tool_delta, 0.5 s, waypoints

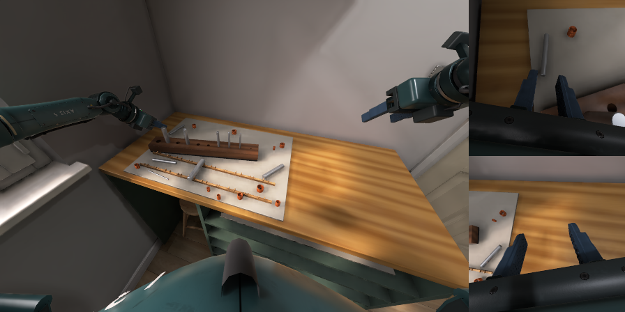R 362 185 349, 2 77 64, 100 -1 -3, 60. L -308 340 571, 35 71 61, 82 9 -57, 27. Base. Head 1 42. Camera 418, 0 67 74, 100 0 0

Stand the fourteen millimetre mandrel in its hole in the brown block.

R500500500 L507495583500500486500 B500500500
